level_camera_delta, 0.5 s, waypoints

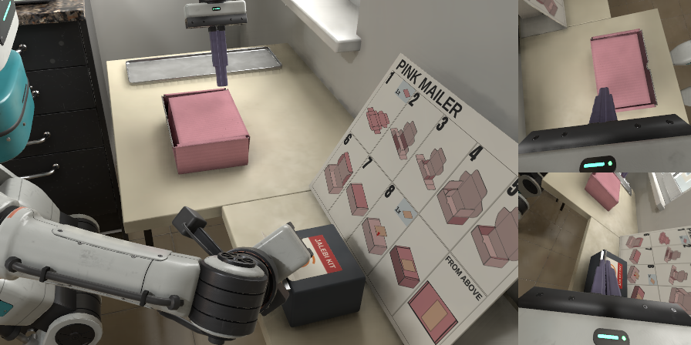R 26 508 501, 20 59 78, 79 -57 23, 0. L -77 495 1025, 10 91 -39, -97 0 -24, 0. Base. Camera 607, 1 59 81, 100 -1 0

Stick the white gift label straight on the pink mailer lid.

R520462506500500500501 L500500500 B500500500
